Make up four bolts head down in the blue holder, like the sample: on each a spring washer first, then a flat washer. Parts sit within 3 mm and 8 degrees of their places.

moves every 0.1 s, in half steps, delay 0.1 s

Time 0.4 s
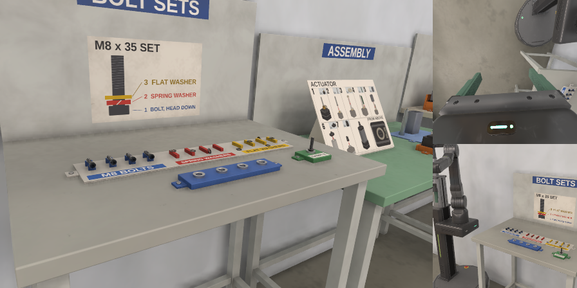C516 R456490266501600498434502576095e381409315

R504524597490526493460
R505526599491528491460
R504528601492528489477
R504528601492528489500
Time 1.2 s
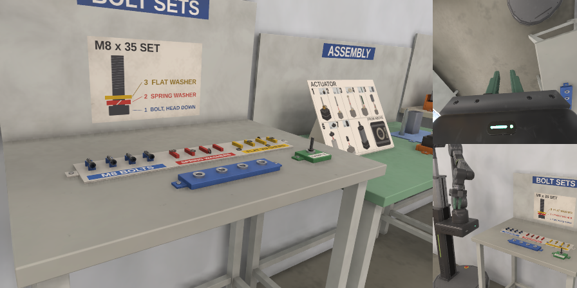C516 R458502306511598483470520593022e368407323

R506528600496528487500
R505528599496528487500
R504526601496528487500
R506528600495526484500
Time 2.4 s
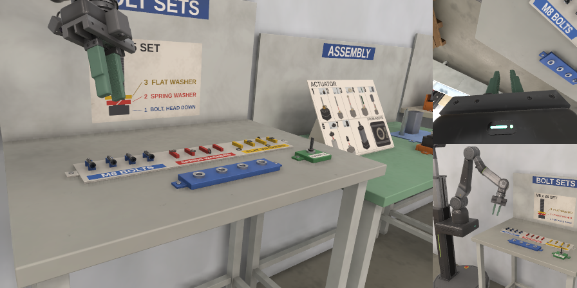C516 R462521375527587459540529587022e388414352

R504526597499524481500
R504526597499524479500
R506528598499522479500
R506528598499522479500
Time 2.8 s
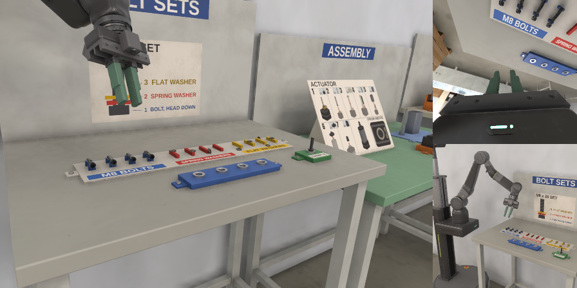C516 R463526394531583453557524579022e393423370

R505528595499522479500
R504528592500522478500
R503534576499520479500
R502544553500518482500
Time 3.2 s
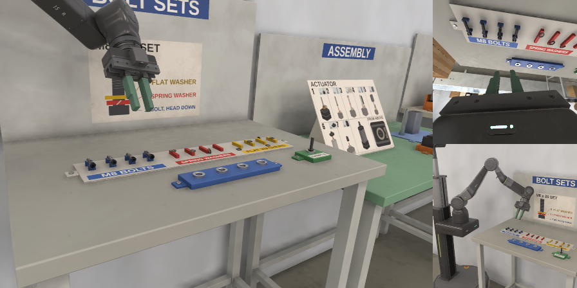C516 R464533418536576446574512566022e397436388

R502552526502514483500
R501556507501512485500
R500550500500510487500
R501536498500506491500
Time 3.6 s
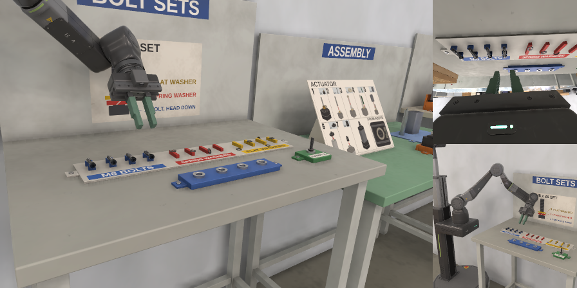C516 R464545424538572442582503557022e399447398

R499518497502504496500
hold
hold
hold
hold
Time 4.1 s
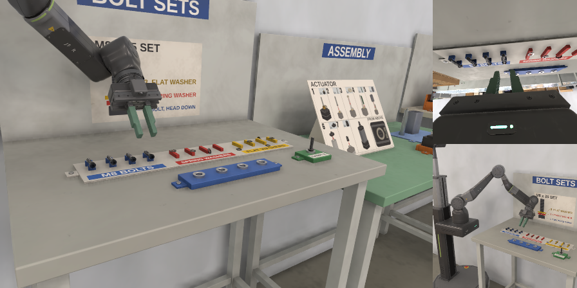C516 R465549424539571441583500555022e400450401

hold
R500498496
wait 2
R499500497
R502516492
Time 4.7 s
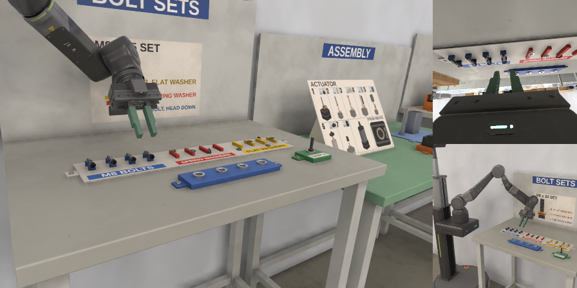C516 R465549423539571441583500555022e400450400

R506532489
R506536488
R505534491
R501526494501500498500
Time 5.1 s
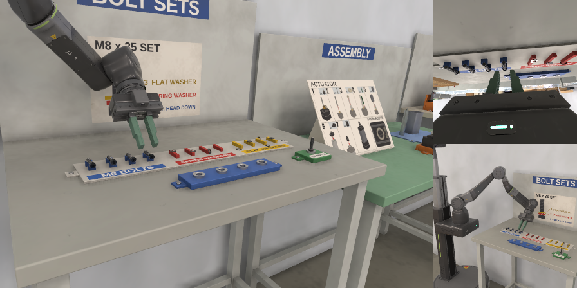C516 R466555422539571441583500555022e401452402

R500520496
hold
hold
R500498500500500500478
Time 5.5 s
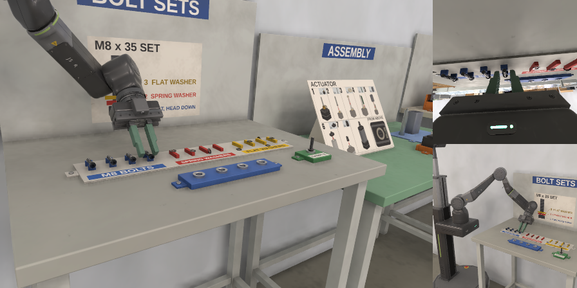C516 R466559421539571441583500555022e402455403

hold
hold
R499498497
hold
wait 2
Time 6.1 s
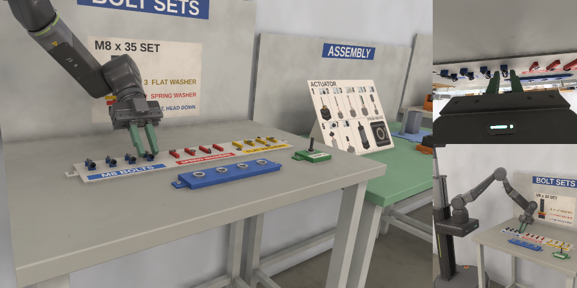C516 R466559421539571441583500555022e402455403

hold
hold
hold
R499482497504500502500
R501464498510500503500
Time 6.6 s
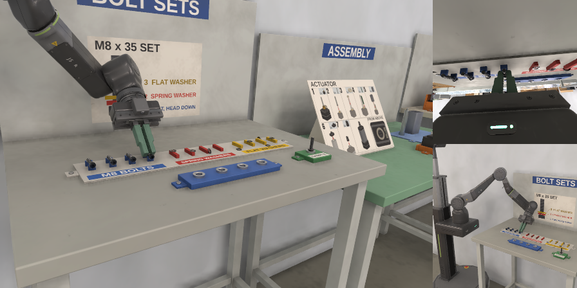C516 R466559421539571441583500555006e402455403

R508454497521502507500
R517456498531504509500
R534468495536506510500
R545484496535506511500
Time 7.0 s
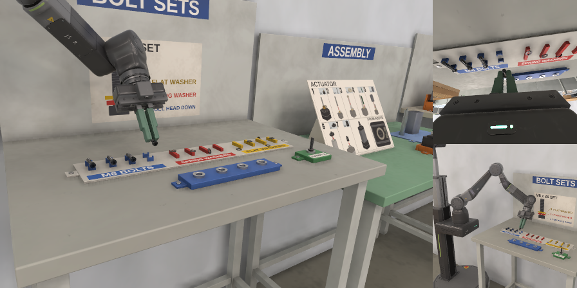C516 R469550421534582454585494553006e402445395

R556494497536504512500
R560496497536504512500
R561494496535504511500
R560496497535504511500
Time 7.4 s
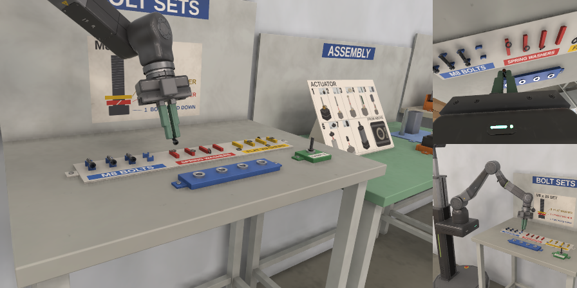C516 R480549421525593474587490548006e409441386

R560496497536506512500
R560496497536506514500
R560496497533506515500
R560498497533506515500
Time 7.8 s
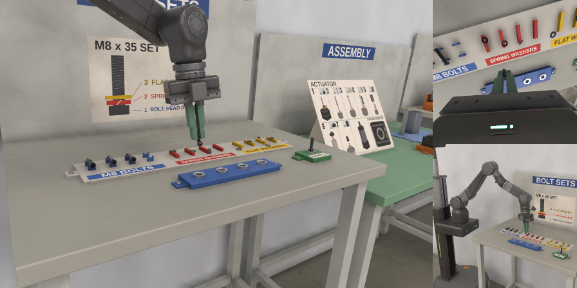C516 R495548421514599502590487540006e418441379

R560496497536506514500
R559496495535504516500
R558496497533504515500
R558498497533506515500
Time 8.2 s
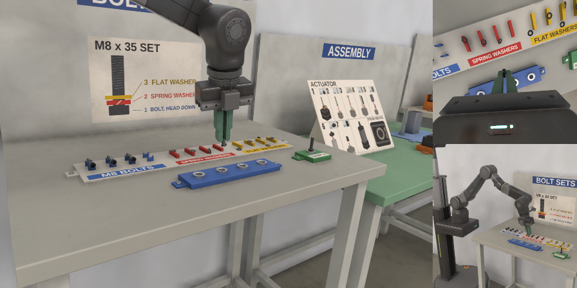C516 R508548420503596527593488534006e430446372

R560496497534506518500
R560496497534504518500
R553500498534504518500
R546502499532504517500
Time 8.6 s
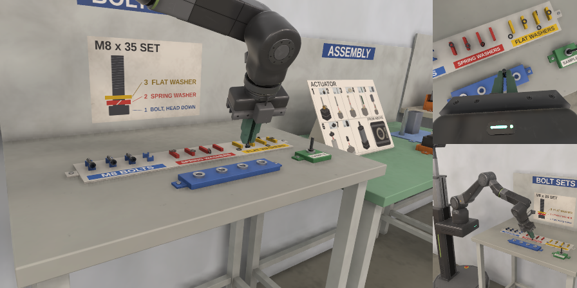C516 R522548420492586550596493527006e443457366

R537508499528504515500
R526516498525504513500
R513516500518502509500
R504512500511502506500
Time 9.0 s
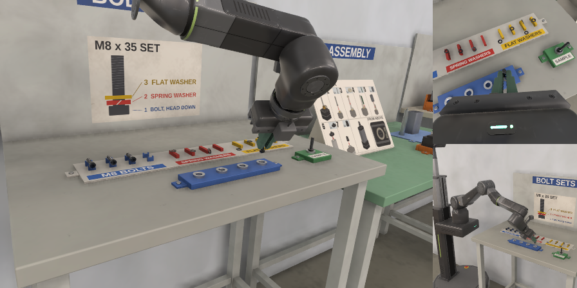C516 R529550420485575565597498524006e453470360

hold
hold
R498498499500500500500
hold
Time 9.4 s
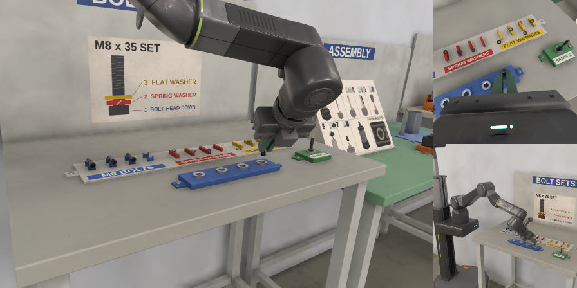C516 R530552420484571569597500523006e455473359

R496500500
R496506500
R495514502
R497518501
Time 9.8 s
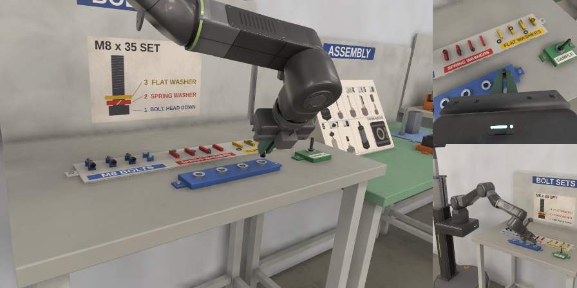C516 R530553420484571569597500523006e455473359

R497514501
R497510501
R496508500
R496506498
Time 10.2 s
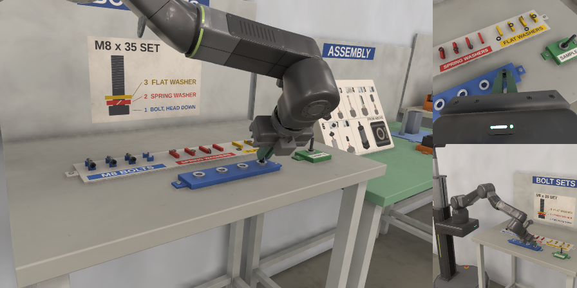C516 R530556420484571569597500523006e456475359

hold
hold
R498500499500500500512
hold
hold
